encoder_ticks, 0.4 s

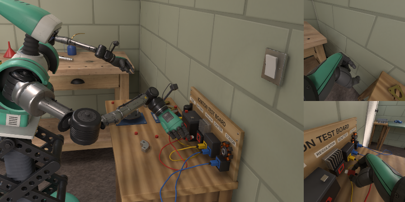R joints 78 42 -68 90 21 -94 135, 682 -285 54, 57 3 -82, 11 -99 4, 4, tips 16 34 123, 17 60 125, 6 45 63, -10 42 56, -22 42 51. L joints 28 105 -23 122 46 -44 130, 560 410 142, 61 -36 -71, -50 -86 0, 15, tips 14 -26 124, 15 -68 125, 7 -43 74, -10 -41 66, -22 -39 60. Torso joints 179. Base. Camera 311 -1246 598, 21 91 -36, 98 -21 3
2936,2524,1269,3067,2290,982,3581,4,16,34,123,17,60,125,6,45,63,-10,42,56,-22,42,51,2368,3244,1781,3433,2570,1552,3531,15,14,-26,124,15,-68,125,7,-43,74,-10,-41,66,-22,-39,60,179,0,0,2048

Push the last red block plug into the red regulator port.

2943,2467,1266,3001,2269,930,3619,0,19,46,120,18,46,121,6,45,62,-10,43,56,-21,41,52,2368,3244,1780,3433,2569,1553,3532,15,14,-26,124,15,-68,125,7,-44,74,-10,-41,66,-21,-39,60,179,0,0,2048
